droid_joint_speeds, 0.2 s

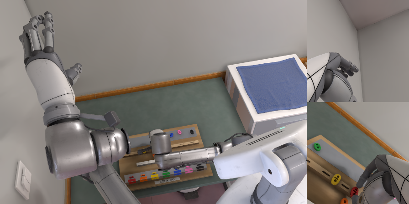R joints 28 19 -52 97 -3 -97 87, 604 -119 33, 0 0 -100, 85 -53 0, 7, tips 17 34 122, 18 67 124, 7 47 73, -11 45 65. L joints 83 10 15 137 17 -101 37, 504 147 852, 77 -62 -17, -35 -19 -92, 104, tips 9 10 133, 25 -112 135, 6 -113 135, -11 -113 131. Torso joints 810. Base. Camera -7 313 1235, 52 -39 -76, -66 -75 -8

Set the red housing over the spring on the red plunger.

[0.00, 0.00, 0.00, 0.00, 0.00, 0.00, 0.00, 0.91, -0.003, -0.010, 0.000, -0.003, 0.013, 0.000, 0.000, 0.000, 0.000, 0.000, 0.000, 0.000, 0.00, 0.00, 0.00, 0.00, 0.00, 0.00, 0.00, 0.00, 0.000, 0.000, 0.000, 0.000, 0.000, 0.000, 0.000, 0.000, 0.000, 0.000, 0.000, 0.000, 0.000, 0.000, 0.000, 0.00]
